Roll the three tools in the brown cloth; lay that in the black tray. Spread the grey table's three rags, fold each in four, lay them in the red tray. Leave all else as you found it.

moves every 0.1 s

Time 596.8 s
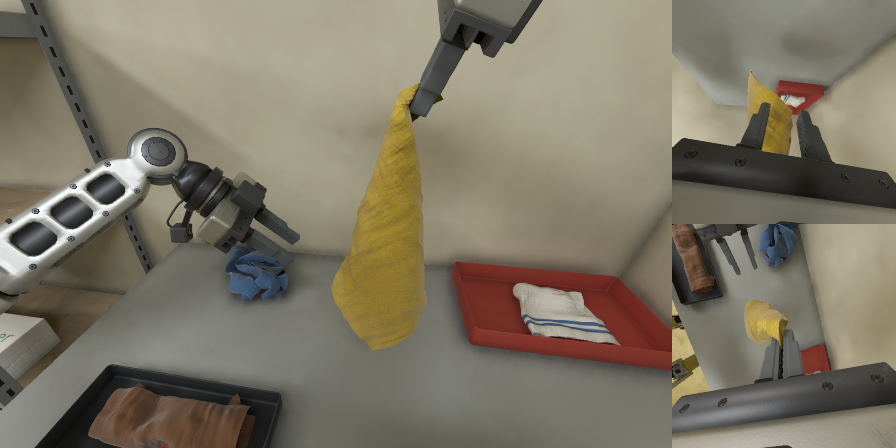C532 R523515335474590535519470593002e592483273 L483568340572570505508484598034e404556282 E494532

hold
hold
hold
hold
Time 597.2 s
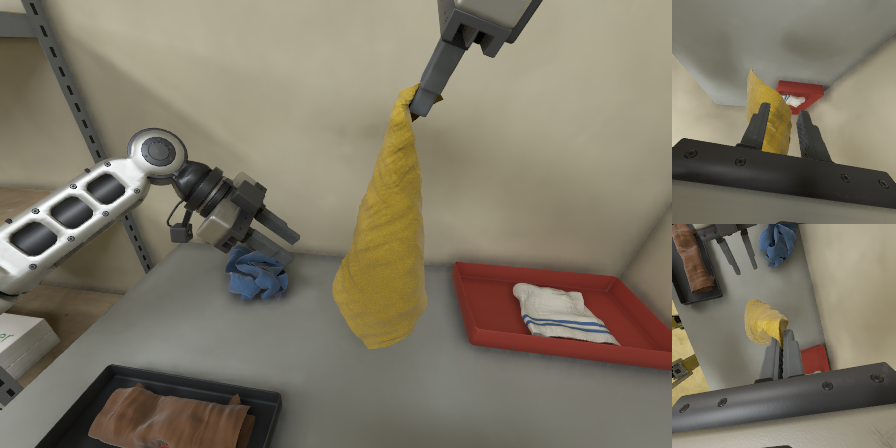C532 R523515335474590535519470593002e592483273 L483568340572570505508484598034e404556282 E494532

hold
hold
hold
hold
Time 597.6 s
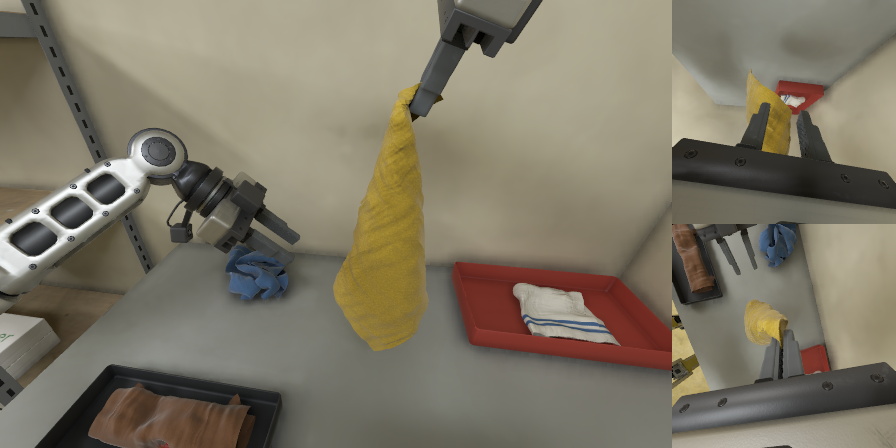C532 R523515335474590535519470593002e592483273 L483568340572570505508484598034e404556282 E494532

R500500500499503501500
R500500500498507502500
R500500500497509503500
R499500500497509503500
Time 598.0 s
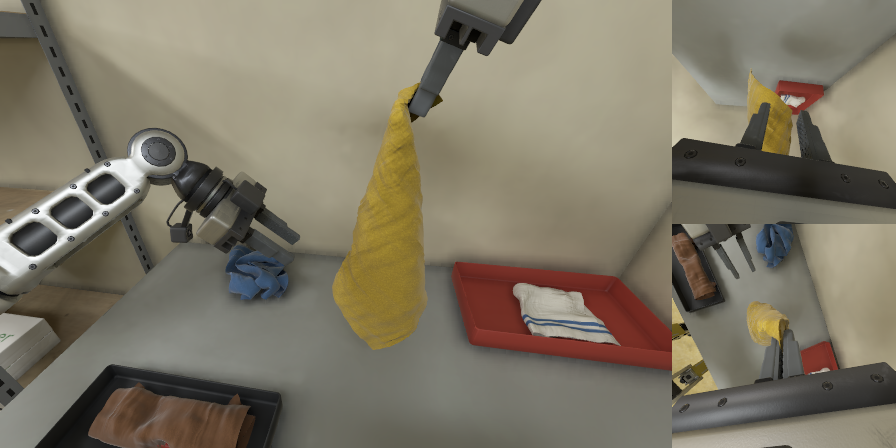C532 R523515335475591534529473592002e591482272 L483568340572570505508484598034e404556282 E494532

R500500501497510504500
R500500501497511504500
R500500501496512504500e501504505
R499499500496512504500
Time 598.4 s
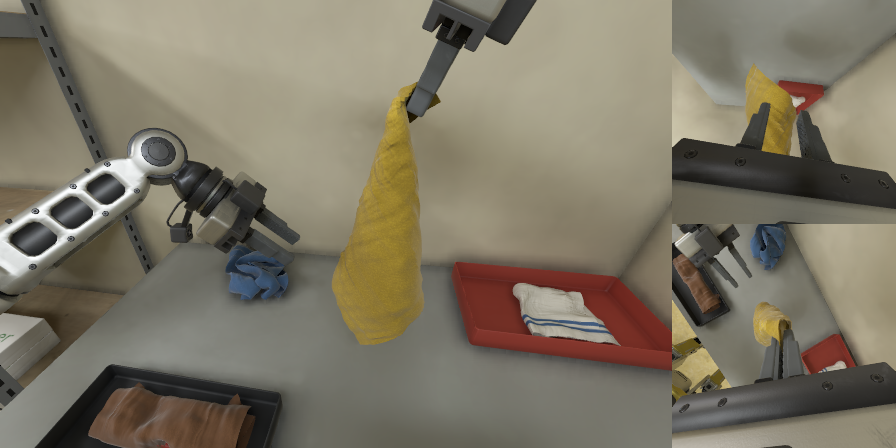C532 R522515336475591534545480587002e591482273 L483568340572570505508484598034e404556282 E494532

R500500501496513505500
R500500500496513505500
R500500500495514505500
R499500501495515505500
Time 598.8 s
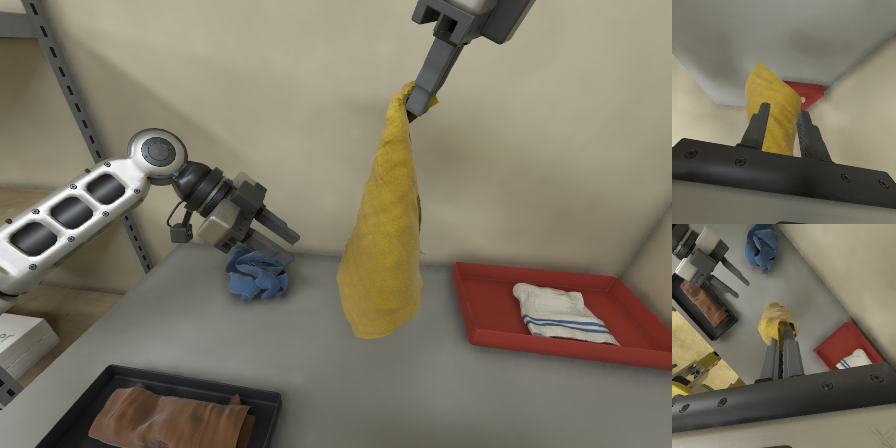C532 R522515336475591532563490577002e590482273 L483568340572570505508484598034e404556282 E494532

R499500501495515505500
R499500500495515505500
R500500500495516505500e499502503
R500500501495516505500
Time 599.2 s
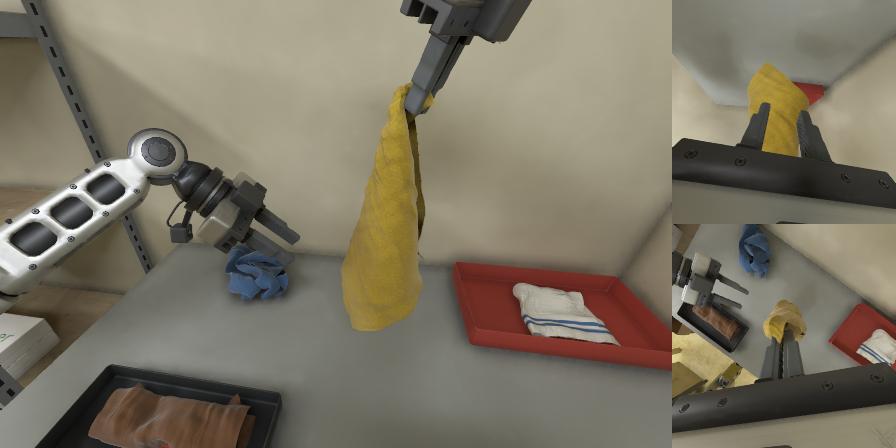C532 R522515336476592531579500561002e589482274 L483568340572570505508484598034e404556282 E494532

R500501502495516505500
R499500501495517505500
R499500500495517505500
R499500500495517506500e499500501
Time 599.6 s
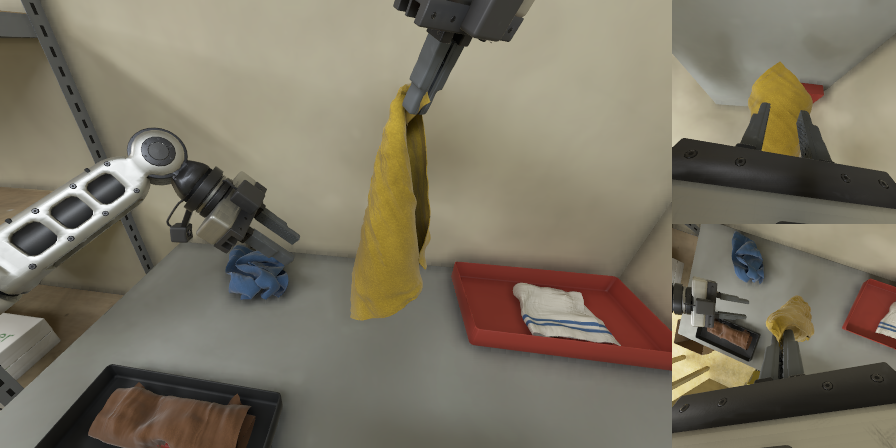C532 R522516336477592530591510539002e588481274 L483568340572570505508484598034e404556282 E494532

R500500501495518506500e501503504
R500500501495518505500
R500500501495518505500
R499500500495517505500
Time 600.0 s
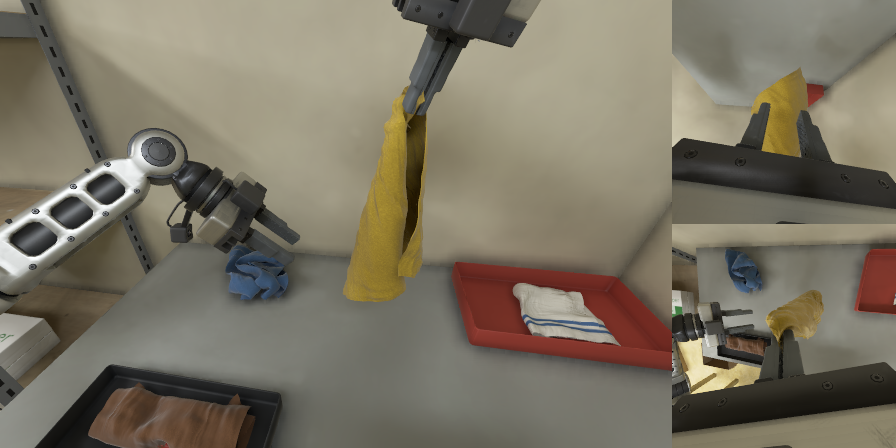C532 R522516337477593529597520513002e588481274 L483568340572570505508484598034e404556282 E494532

R499500500495517505500
R499500501495518505500e498500502
R500500501495518505500
R500501501495518505500
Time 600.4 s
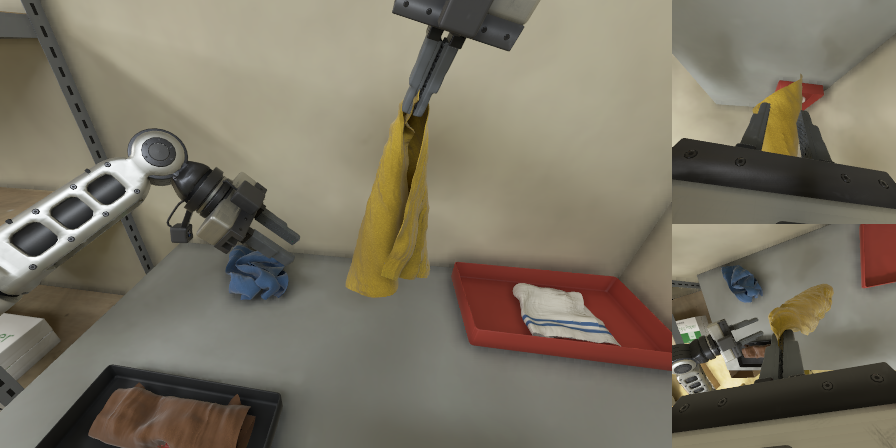C532 R521516337478593528595527486002e586481275 L483569340572570505508484598034e404556282 E494532

R500500501495517505500
R499500501495517505500
R499500501495517505500e498500501
R499500500495517504500e499503504
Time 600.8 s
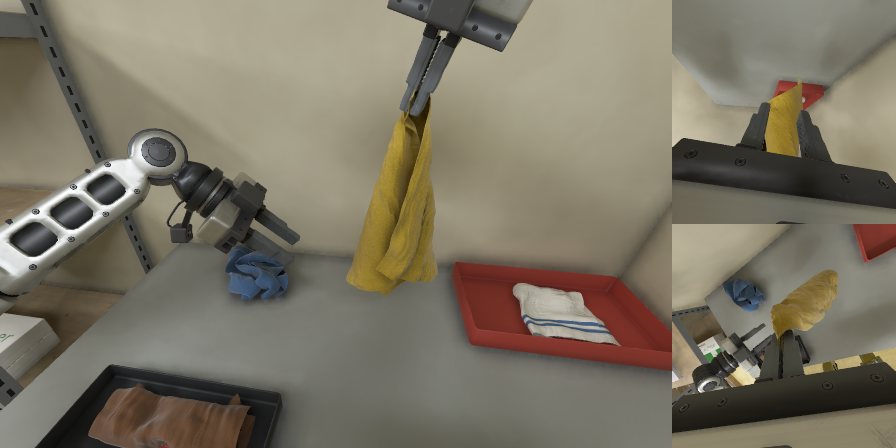C532 R521516337478594527586532461002e585480275 L483569340572570505508484598034e404556282 E494532

R500500500495516504500
R500500501496516504500
R500500501496516504500
R499500500496515504500
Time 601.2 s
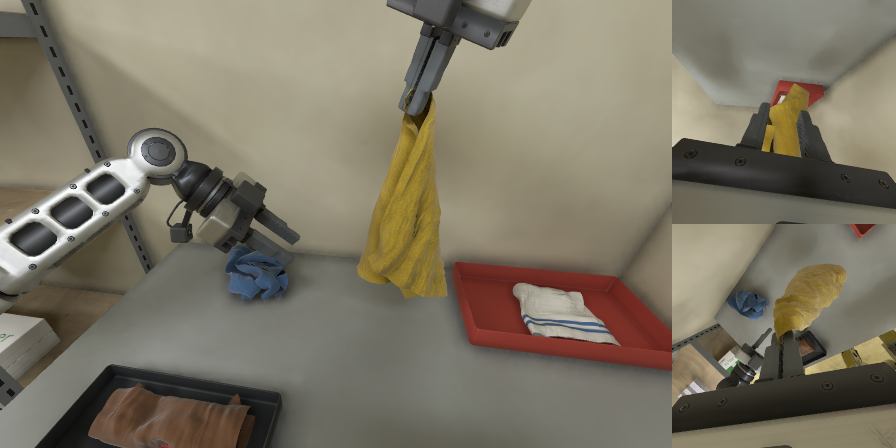C532 R521516338479594526573533440002e584480275 L483568340572570505508484598034e404556282 E494532

R500500501496514504500
R500500501496514504500e499500501
R500500500496514503500e500503504
R499500500497513503500
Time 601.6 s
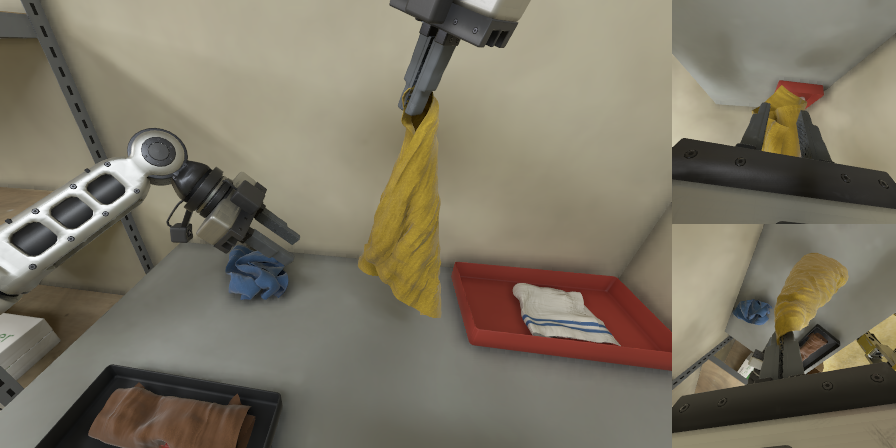C532 R521516338479595525557532424002e584480276 L483568340572570505508484598034e404556282 E494532

R499500501497512503500e500503503
R500500501497512503500
R500500501497511503500
R500500500497510502500
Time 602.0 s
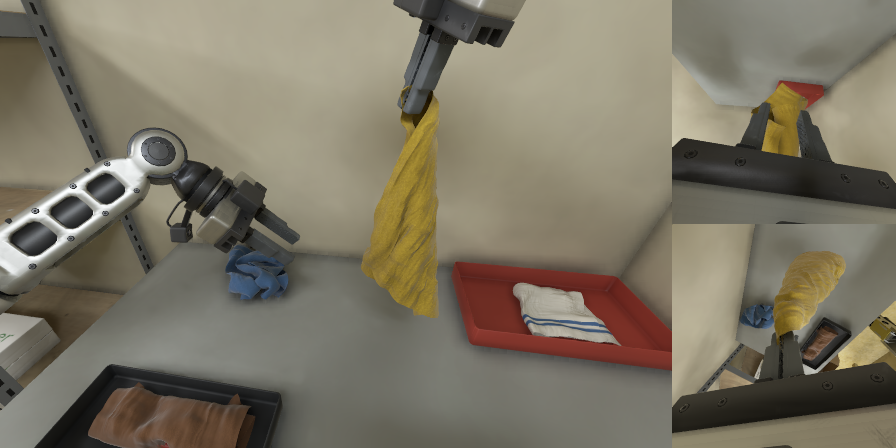C532 R521516338479595524542531415002e583481276 L483568340572570505508484598034e404556282 E494532

R500500500498509502500
R499500500498508502500
hold
R500500500499502500500
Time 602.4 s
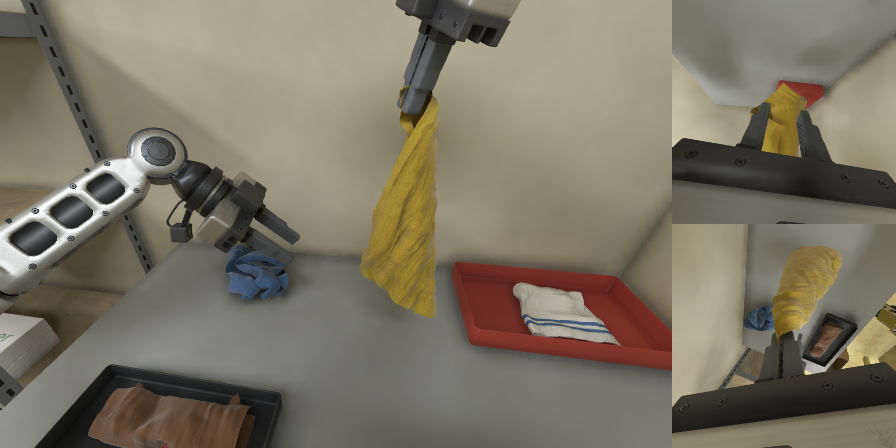C532 R520516338479595524533530411002e583480276 L483568340572570505508484598034e404555282 E494532

hold
R500500500500500500500
hold
hold
